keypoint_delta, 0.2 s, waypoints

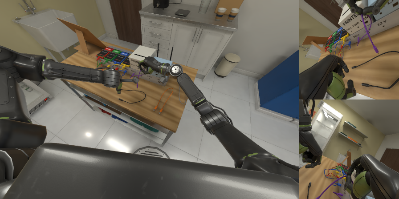R -55 418 493, -67 69 27, -56 -71 44, 0, tips 18 38 107, 20 51 109, 7 45 63, -10 44 55, -22 42 51. L -188 487 396, -17 99 -1, 14 2 -99, 12, tips 17 -28 106, 17 -66 108, 7 -43 74, -10 -40 66, -22 -40 59. Base. Head 7 57. Camera 602, 0 84 54, 100 0 0

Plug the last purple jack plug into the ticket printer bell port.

R485495501t501511493i501489492m500500500r500499500l500499500 L520506485468494515482493516t500500500i500500500m499499499r500500499l500500499
